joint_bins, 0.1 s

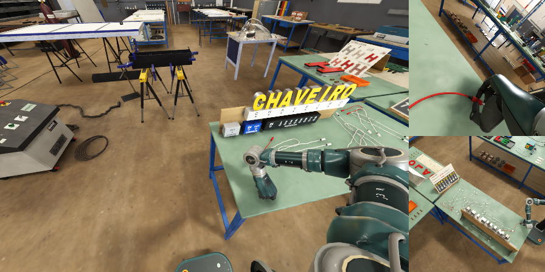R joints 68 64 -105 102 -96 94 19, 328 -343 8, -1 0 -100, -92 -38 1, 3, tips 18 34 107, 18 58 108, 7 44 63, -10 43 56, -22 42 51. Torso joints 764. Base. Head -11 46. Camera 132 -21 667, 68 -14 -72, -20 -98 0

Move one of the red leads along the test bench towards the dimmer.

128 128 128 128 128 128 128 14 128 127 128 127 129 128 128 128 128 128 128 128 128 128 128 128 128 128 128 128 128
